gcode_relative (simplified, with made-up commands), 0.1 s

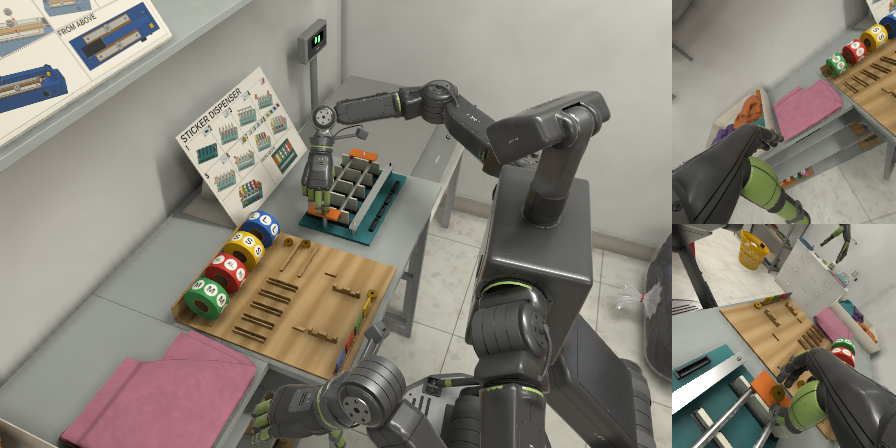R 508 -229 871, 1 -1 -100, -20 98 -1, 30, tips 15 24 124, 24 69 125, 6 70 125, -10 40 66, -22 39 59. L 311 439 1020, -1 0 -100, -100 0 1, 96, tips 15 12 123, 21 -106 124, 4 -106 125, -13 -107 122, -28 -104 102. Base. Camera 147 783 1792, 23 -70 -68, -95 -31 0

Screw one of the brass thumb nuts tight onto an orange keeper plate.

T1 G91 G1 X-0.3 Y0.0 Z-1.9 A0.1 B0.2 C11.5 S30.4
